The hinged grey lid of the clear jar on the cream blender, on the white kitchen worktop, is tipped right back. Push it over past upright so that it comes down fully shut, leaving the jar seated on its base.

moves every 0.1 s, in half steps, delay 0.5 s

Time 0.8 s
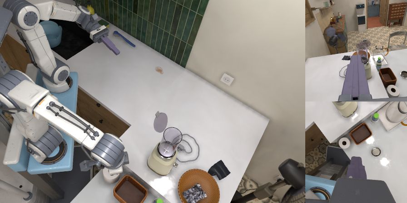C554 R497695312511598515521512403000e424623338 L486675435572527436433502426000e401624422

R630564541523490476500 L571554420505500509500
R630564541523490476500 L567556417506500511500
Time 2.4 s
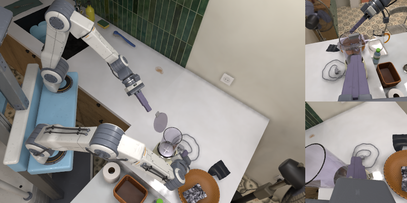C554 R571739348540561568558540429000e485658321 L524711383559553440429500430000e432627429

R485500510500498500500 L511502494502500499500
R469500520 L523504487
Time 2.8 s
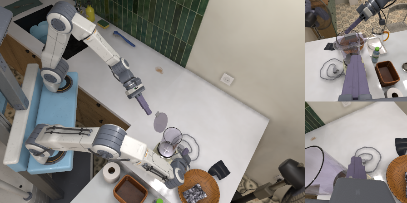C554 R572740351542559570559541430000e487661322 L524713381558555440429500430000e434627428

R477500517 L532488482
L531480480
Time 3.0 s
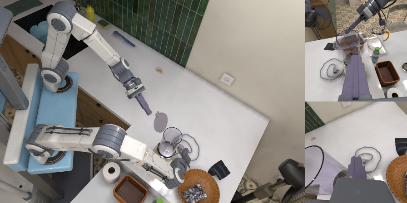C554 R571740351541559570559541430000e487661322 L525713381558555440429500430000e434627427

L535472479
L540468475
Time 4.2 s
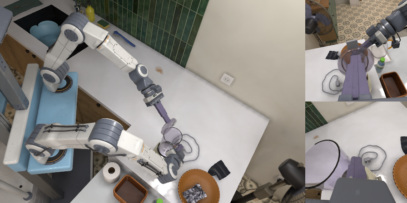C554 R565740355541559570560541431000e484656324 L547707366558556441428500430000e449635421

hold
hold
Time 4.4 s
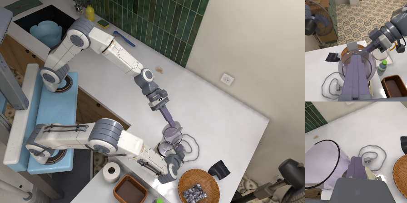C554 R565740355541559570560541431000e484656324 L552709363558556441428500430000e452637419

hold
R509492479497500499500 L490476508
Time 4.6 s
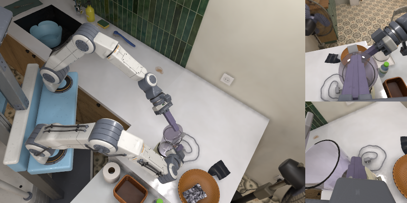C554 R565740355541559570560541431000e484656324 L555712361558556441428500430000e456640417

R516480458497500499532 L481450518498500501532
R514462429 L465420537
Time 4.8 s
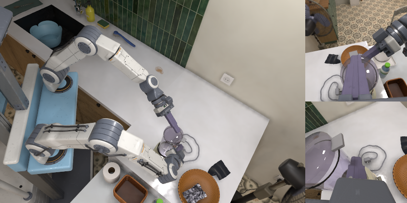C554 R565740355541559570560541431000e484656324 L557714360558555441428500430000e458642416

R503446411500500500540 L450406550500500500540
R489438406500500500540 L440404563500500500534
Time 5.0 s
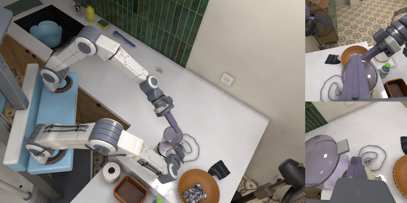C554 R565740355541559570560541431000e484656324 L557713360559555440428501430000e458642416

R477434410500500500540 L434412565501500502540
R475444426500500500540 L441430560
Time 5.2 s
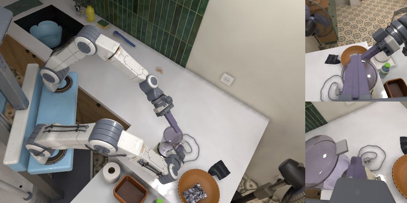C554 R566740354541559570560540431000e484656324 L556712360558555440428501430000e458642417

R477456443500500500540 L452450548
R483474466500500500540 L468470529
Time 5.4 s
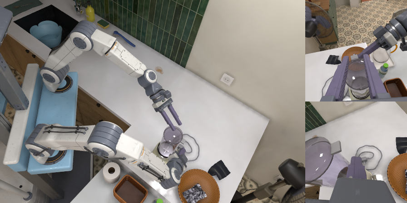C554 R567736348541559569560540430000e484656322 L553705363559555440428500430039e454638418

hold
R496496495
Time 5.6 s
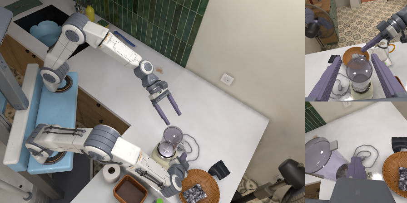C554 R566731340541559569560540430003e482656318 L548697368559554440429500430077e447634422

hold
hold
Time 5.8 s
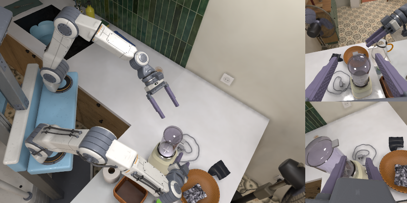C554 R564726334541559569560540430054e479654315 L543691373558555440429500430080e440630425

hold
hold
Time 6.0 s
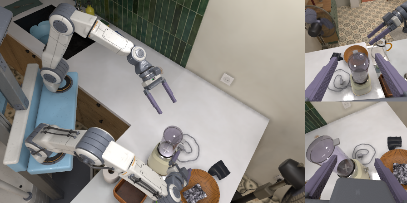C554 R563724331541559569560540430080e477652314 L541689376558555440429500430080e436628426

hold
hold
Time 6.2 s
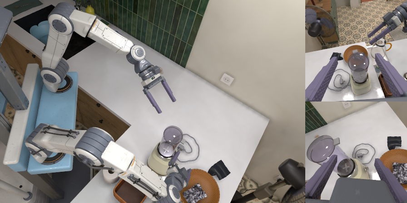C554 R562724331541559569560540430080e477652314 L540688376558555440429500430080e435628427

hold
hold
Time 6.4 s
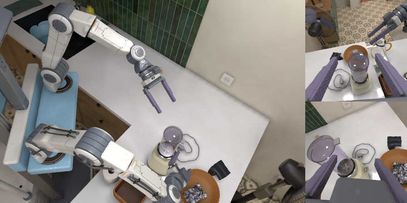C554 R562724331541559569560540430080e477652314 L540688376558555440429500430080e435628427

hold
hold
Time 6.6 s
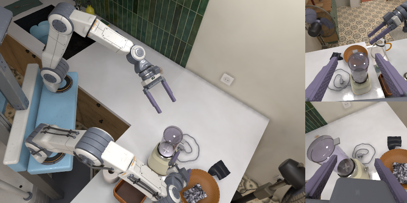C554 R562724331541559569560540430080e477652314 L540688376558555440429500430080e435628427

hold
hold
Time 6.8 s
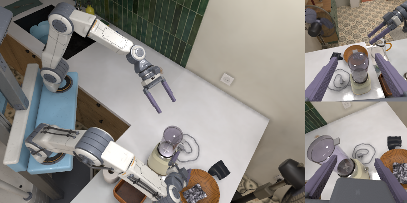C554 R562724331541559569560540430080e477652314 L540688376558555440429500430080e435628427

done
